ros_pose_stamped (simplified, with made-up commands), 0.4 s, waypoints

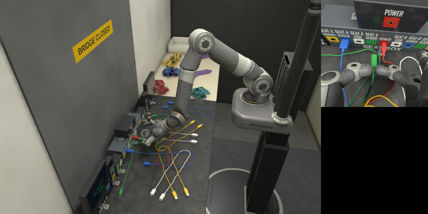R 631 218 72, 73 2 -69, 5 -100 3, 5, tips 0 -16 159, 30 99 174, 0 13 160, -30 100 174. Camera 225 1206 1047, 24 -78 -58, -96 -27 -3
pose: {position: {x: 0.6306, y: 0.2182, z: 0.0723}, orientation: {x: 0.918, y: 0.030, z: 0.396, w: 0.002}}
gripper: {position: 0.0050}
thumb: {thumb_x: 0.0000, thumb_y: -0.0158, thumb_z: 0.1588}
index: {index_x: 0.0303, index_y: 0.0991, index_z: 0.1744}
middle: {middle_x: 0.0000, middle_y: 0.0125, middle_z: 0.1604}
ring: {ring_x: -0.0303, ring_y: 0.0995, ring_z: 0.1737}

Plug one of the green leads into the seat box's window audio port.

pose: {position: {x: 0.6461, y: 0.2279, z: 0.0514}, orientation: {x: 0.916, y: 0.018, z: 0.402, w: 0.010}}
gripper: {position: 0.0000}
thumb: {thumb_x: 0.0000, thumb_y: 0.0027, thumb_z: 0.1453}
index: {index_x: 0.0303, index_y: 0.0943, index_z: 0.1762}
middle: {middle_x: 0.0000, middle_y: -0.0164, middle_z: 0.1388}
ring: {ring_x: -0.0303, ring_y: 0.0942, ring_z: 0.1761}
